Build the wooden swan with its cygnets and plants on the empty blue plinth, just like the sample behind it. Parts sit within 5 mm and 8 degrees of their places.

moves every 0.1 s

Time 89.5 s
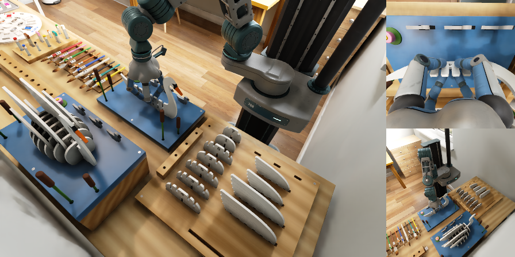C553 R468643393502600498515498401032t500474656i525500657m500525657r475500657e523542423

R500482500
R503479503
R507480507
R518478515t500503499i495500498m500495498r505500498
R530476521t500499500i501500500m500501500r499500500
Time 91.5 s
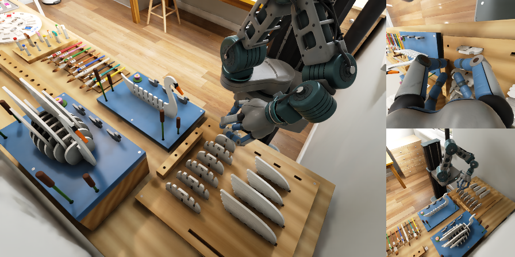C553 R540633351452580536504543410030t500475657i524500657m500524657r476500657e560540380

R515506478501500502500
R507503491
hold
hold
R499500500
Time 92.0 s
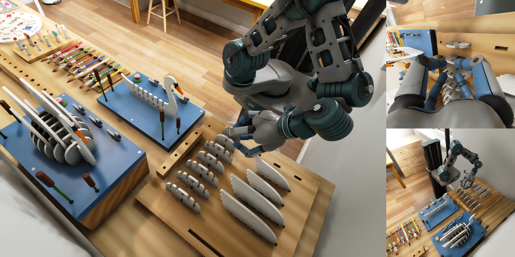C553 R544634346450579537503543410030t500475657i524500657m500524657r476500657e564542373

hold
R500507500
R500516501
R499524500
R499527500
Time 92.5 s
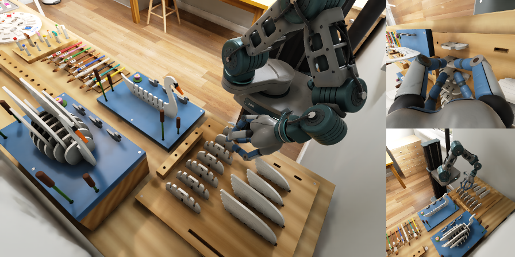C553 R544641346450579537503544410030t500475657i524500657m500524657r476500657e565545371

R499521500
R500512500500499499500t500505500i495500500m500495500r505500500
Rt500511500i489500500m500489500r511500500
Rt500509500i491500500m500491500r508500500
Rt500504498i494500497m500494497r506500497
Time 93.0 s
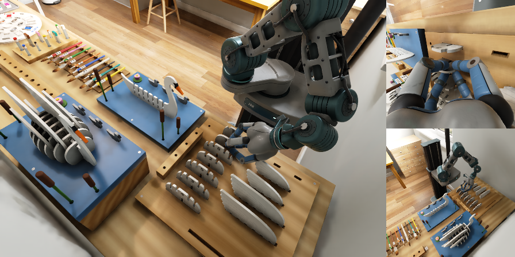C553 R543647345450579536504544410014t500484657i517500657m500517657r483500657e565547369

Rt500508495i487500493m500487493r513500493
Rt500513493i480500488m500480488r521500488
R500499500m500480489
R500492500m500482490
R499484502i482500490
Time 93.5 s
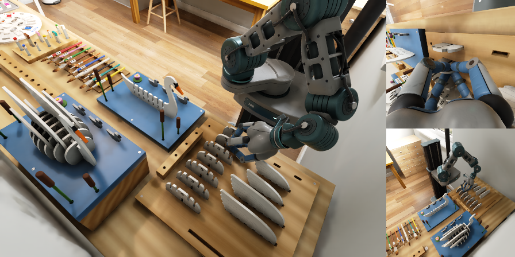C553 R543645345450579536504544410008t500486656i514500655m500513655r487500655e565546370

R496481507500498499500
R492480514500495497500t500511494
R484477526498489494500
R476474535497484490500
R472475540495480487500
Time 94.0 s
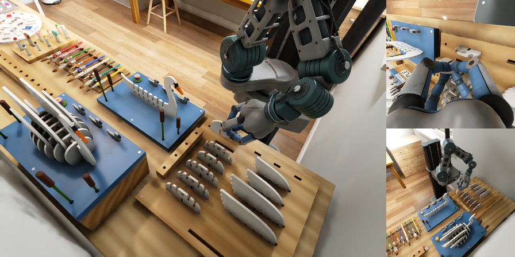C553 R537634355453584526522540411008t500486656i514500656m500513655r487500655e555537391

R471478538495478485500
R472481536495477485500
R473483536496476486500e493503587
R473484537497474489500e512505579
R473484539497473492500e525505568
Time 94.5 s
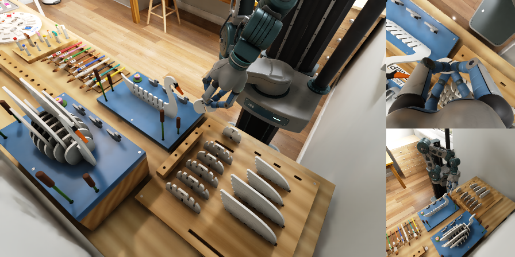C553 R522624375471596502567522429008t500486656i514500656m500513655r487500655e546536438

R473484539498473498500e533505559
R473485539497472503500e541505549
R474487539495473508500e550504541
R474489537494474511500e557501528
R473492532493477511500e553499509
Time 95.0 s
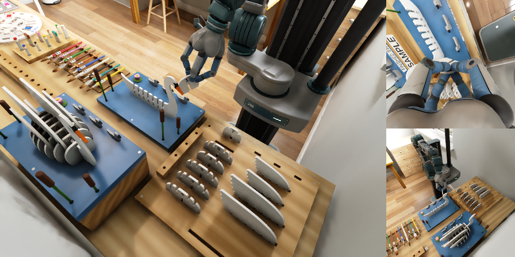C553 R507617395469593480592524468008t500486656i514500656m500513655r487500655e569538463

R471495525492480511500
R471502513493483510500
R472508500493485509500
R473515484493486508500
R476519473494486508500
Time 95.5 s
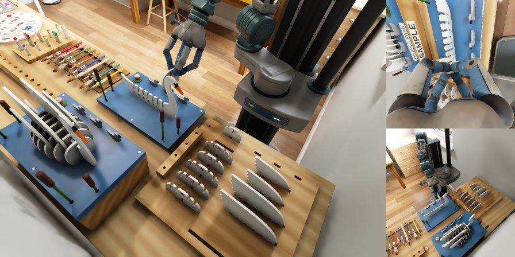C553 R492618398463583458592538494008t500486656i514500656m500513655r487500655e574535455

R483518472496489506500
R490514478498493504500
R496507488
R499503495500499501500
hold
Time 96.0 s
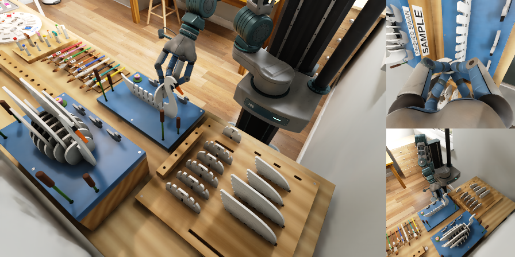C553 R487624389464579450590544503008t500486656i514500656m500513655r487500655e564534451

hold
hold
R500500500
R500502501499500500500
R500507501498500500500
R500511501498499500500i481499489m501483490r517499490
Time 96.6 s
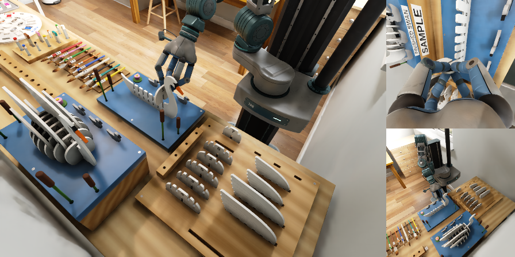C553 R487626389464578449590544503008t500486656i514500656m500513655r487500655e563534450

R500514501
R500516500e490503500
R500516500
R502515501i482499489m501483490r517499490
R500515499
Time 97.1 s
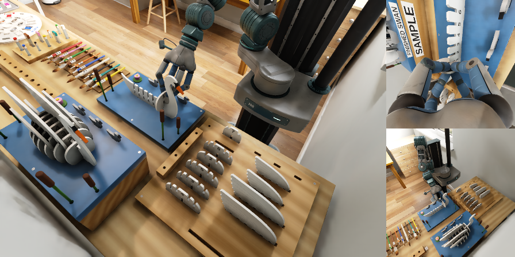C553 R487634389464578448590544503008t500486656i514500655m500513655r487500655e557536449

R500516499i482499489m501483490r517499490
R501516501i482499489m501483490r517499490
R500515500i482499489m501483490r517499490
R499512500i482499489m501483490r517499490
R500507500i482499489m501483490r517499490
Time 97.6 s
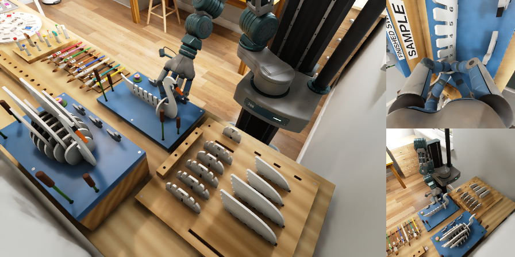C553 R487642389464578448590544503008t500486655i514500655m500513655r487500655e551537447

Ri482499489m501483490r517499490
Ri482499489m501483490r517499490
R500500500i482499489m501483490r517499490
Ri482499489m501483490r517499490
Rt500505497i491499495m501491495r509499495
Rt500499500i500500499m500500501r499500500
Rt500498500i502500500m500502500r498500500
Rt500496500i504500500m500504500r496500500
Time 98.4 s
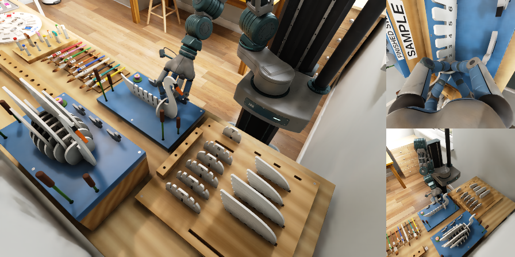C553 R487642389464578448590544503012t500484656i515500656m500515656r485500656e551537446

Rt500493500i507500500m500507499r493500500
Rt500491501i509500501m500509501r491500501
hold
Rt500497501i504500501r496500501
R502496503t500499501i501500501
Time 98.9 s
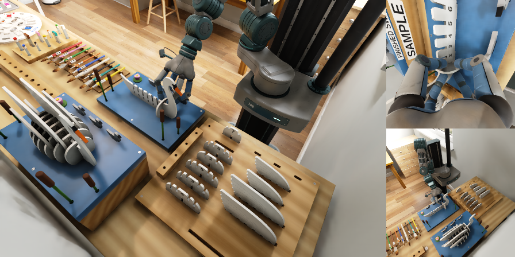C553 R487642389464578448590544503030t500475657i525500657m500524657r476500657e551537446

R506489507
R510480512499504497500e528497514
R515473513498509493500
R519470510497515488500
R520471502496520484500
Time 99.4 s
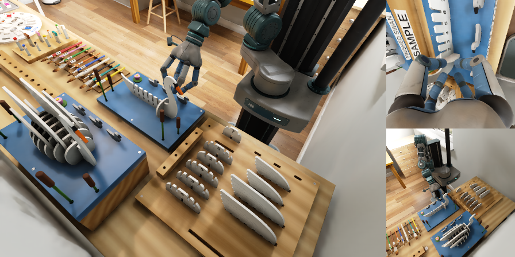C553 R493631394465580451593535490031t500475657i525500657m500525657r475500657e566535453

R521475495497523482500
R522479490497525481500
R520482487498526481500
R518485485498526482500
R517489482499526483500e495499499
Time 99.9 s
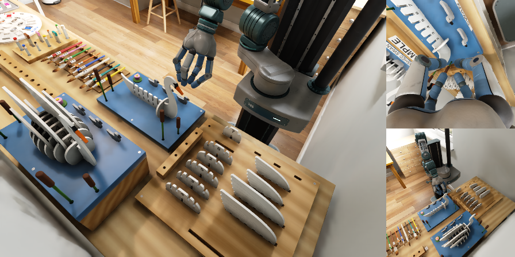C553 R504620390472588461585503447031t500475657i525500657m500525657r475500657e574535458

R516492481499526484500e490498495
R514494480499526486500
R511497479499527486500
R510500478500528487500
R509502477500528487500
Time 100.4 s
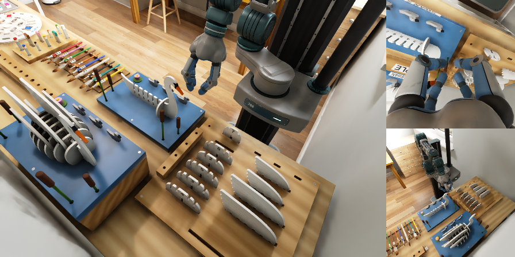C553 R512617380480594472546484413031t500475657i525500657m500525657r475500657e566535453

R508503476500529488500
R506504477500529489500
R506504477500529490500
R505505477500530490500
R505506476501530491500
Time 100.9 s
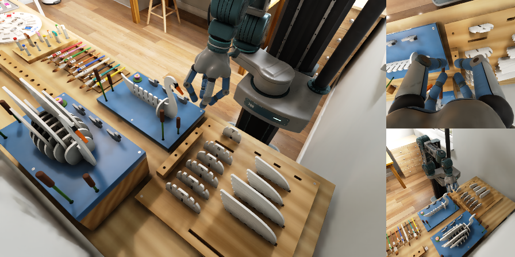C553 R516620367487597481491480402031t500475657i525500657m500525657r475500657e557535441

R504506476501530492500e487506471
R504506475502530492500e488507471
R505506476502530492500e487508470
R504506474502530493500
R505507473503530494500
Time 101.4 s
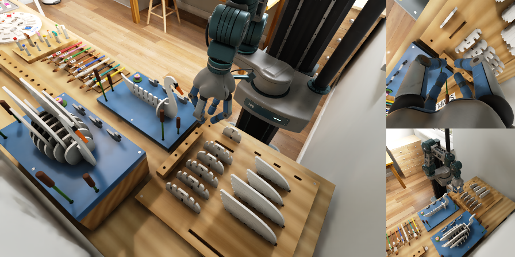C553 R519623354494599491438489423031t500475657i525500657m500525657r475500657e549539424

R506507472503530495500
R505508470504531495500
R505508469503530496500
R506509467502529497500
R507509471502524499500
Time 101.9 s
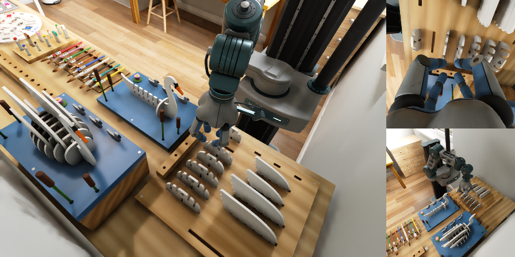C553 R522627338500600499405500467031t500475657i525500657m500525657r475500657e542545406

R505509477501517500500
R503507485499510500500
R501503494499504500500
hold
hold
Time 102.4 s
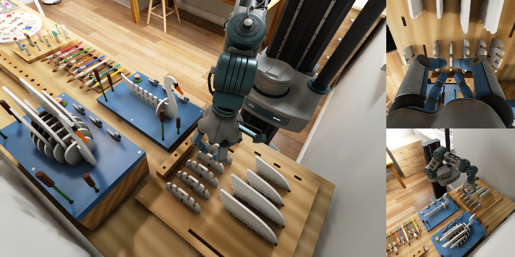C553 R524630331500600500401500484031t500475657i525500657m500525657r475500657e541548399

hold
R500507500
R500515500e500506497
R500523499e500508496
R500525499e500509495
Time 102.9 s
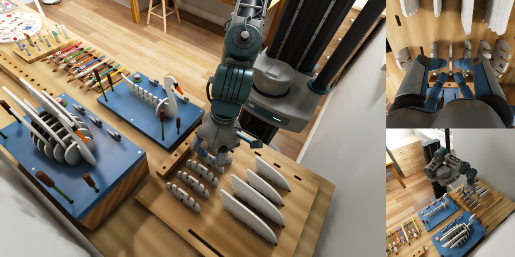C553 R524637331500600500401500484031t500475657i525500657m500525657r475500657e541550398

R500520500
R500512500t500506500i494500500m500495500r505500500
R500505500t500512500i488500500m500489500r511500500
hold
Rt500503499i496500499m500496499r504500499
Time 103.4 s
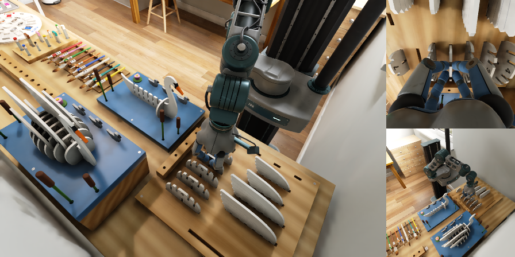C553 R524642331500600500401500484013t500485658i516500658m500516657r484500657e541552396

Rt500506496i489500494m500490495r510500495
Rt500512493i481500489m500483490r517500490
R500498500t500514492i479500487m500480488r520500488
R500491500t500512493i481500488m500482489r518500489
R500482501i481500489m500483490
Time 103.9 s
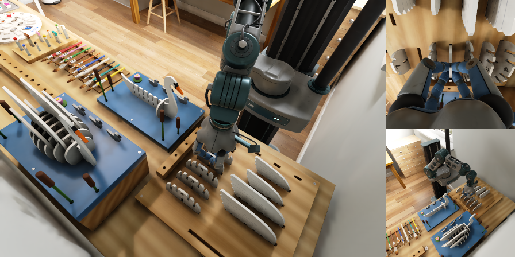C553 R524639331500600500401500484008t500487656i513500656m500514655r486500655e541551397

R500471504t500511494
R501463509
R502458520500498500500
R502457532500496500500
R500462543500490500500
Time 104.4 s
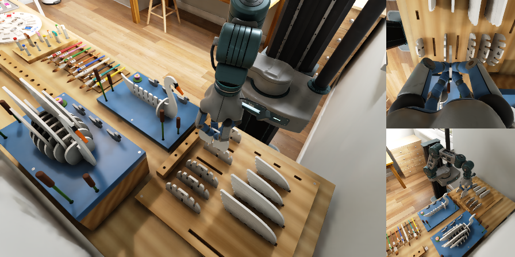C553 R524619342500600499402499480008t500486656i513500656m500514655r486500655e544543408

R497468549501483499500
R493474552501478499500
R489478553501474500500
R485482552501472500500
R481485551501471500500
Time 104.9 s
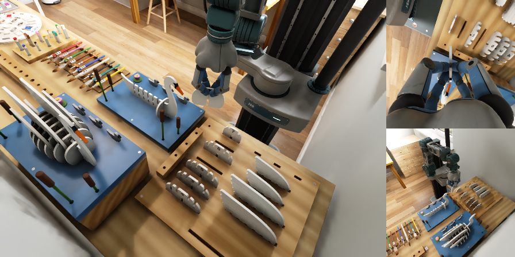C553 R518606369500600499420499439008t500486656i513500656m500514655r486500655e551536432

R476488547501470500500
R473489544501470500500
R467491540501470500500
R461493535501470500500
R454496525501471500500
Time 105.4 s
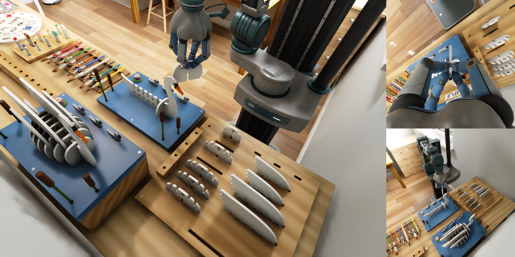C553 R501601390500600499464499407008t500486656i513500656m500514655r486500655e553535441

R450501514501472500500e475507486
R451510501500474500500e468510482
R457519491500476501500e467513479
R468530485500480501500i481499489r518499490
R479537484500483501500i481499489r518499490
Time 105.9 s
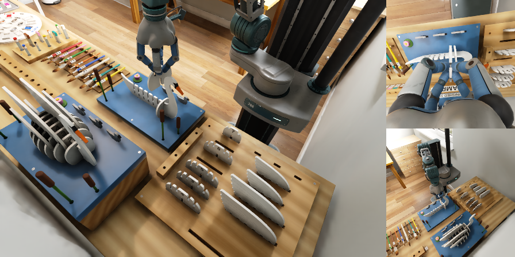C553 R480610388501600500506500400008t500486656i513500656m500514655r486500655e538540432

R489533490500488501500i481499489r518499490
R496525495500493501500i481499489r518499490
R499514498i481499489r518499490
Ri481499489r518499490
Ri481499489r518499490
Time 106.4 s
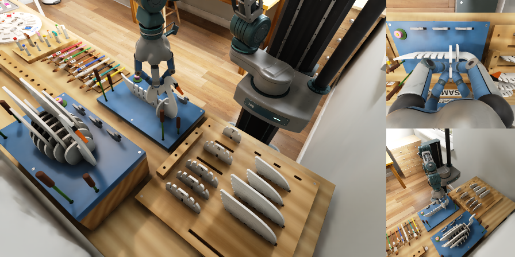C553 R478619386500600500515500401008t500486656i513500656m500514655r486500656e534542429

Ri481498489r518498490
Ri481498488r518498489
R501505500i481498488r518498489
R501509501i481498488r518498489
R501512501i481498489r518498490
R500513500t500511495i481498489r518498490
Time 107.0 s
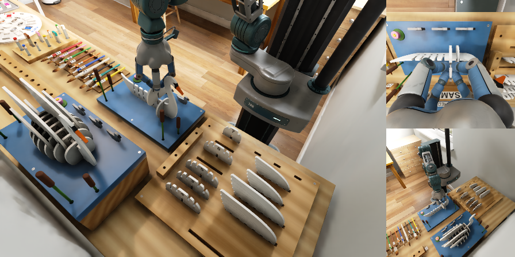C553 R478623387500600500515500401008t500486656i513500656m500514655r486500656e534543429

R500513500i481498489r518498490
R500513500i481498488r518498489
R500514500t500511494i481498488r518498489
R500514500i481498488r518498489
R500513500498500497500i481498488r518498489
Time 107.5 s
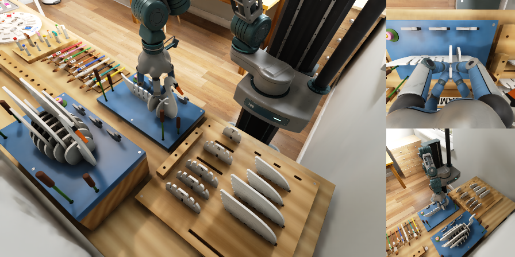C553 R478631386501600500515500401008t500487656i513500656m500514655r487500656e533544428

R499512501496500495500i481498488r518498489
R499511501496500495500i481498488r518498489
R500508500497500496500i481498488r518498489
R500505500498500497500i481498488r518498489
Ri481498488m501483490r518498489
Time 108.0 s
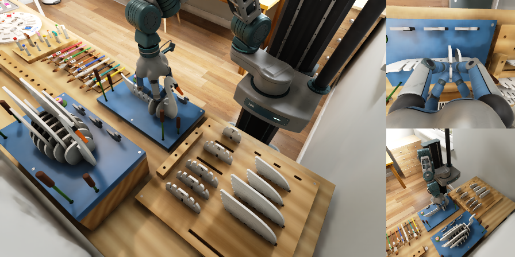C553 R478635387508600495515493401008t500487656i514500656m500514655r487500655e528546429

Ri481498488m501483490r517498489
Ri481498488m501483490r517498489
Rt500508496i485498492m501487493r513498493
Rt500503499i495499498m500496498r505499498
Rt500499500i501500500m500501500r499500500
Rt500497500i503500500m500503500r497500500
Rt500495500i505500500m500505500r495500500
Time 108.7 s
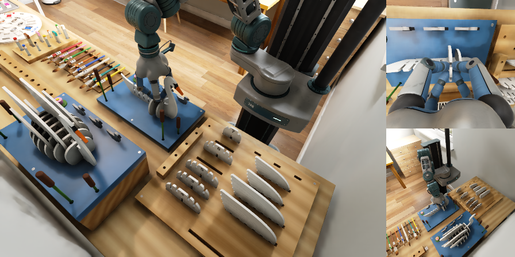C553 R478635387508599495515493401012t500485656i516500657m500516656r485500656e528546429

Rt500491501i508500500m500508501r491500501
Rt500491501i509500500m500509501r491500501
Rt500495501i506500501m500505501r494500501
R500498500i502500501r498500501
R499491500i501500501m500501501
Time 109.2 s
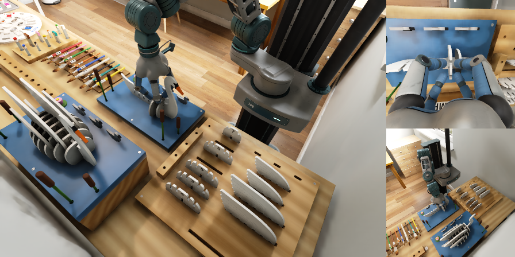C553 R478635387508599494515493401029t500475657i524500657m500524657r475500657e528546429

R496481501
R487470502501503500500
R479464501502507501500
R479464492502510502500
R486468481503514502500
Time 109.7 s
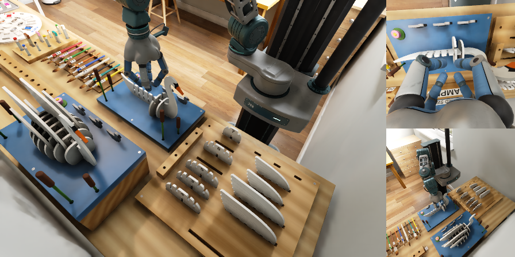C553 R471619386506600495506495400030t500476657i525500658m500525658r476500657e526544428

R499474466504519503500e498500479
R512479455504522503500e505500476
R523485450503526503500
R528491449501529502500
R530496450501530500500
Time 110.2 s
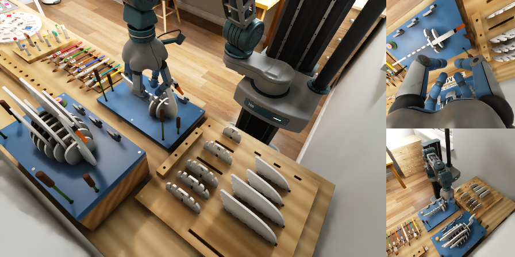C553 R478609363501600499463500407030t500476657i525500658m500525658r476500657e528543415

R531498452500530499500
R531502453500530500500
R531505454500530500500
R532508453500529500500
R531511452500529501500e504508468
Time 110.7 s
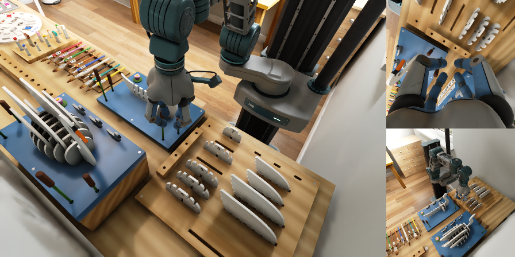C553 R495610338501600500419500441030t500476657i525500658m500525658r476500657e530543401

R530516452500528501500
R529521454500525500500
R524527458500521500500
R518531464499517500500
R510528478499510500500
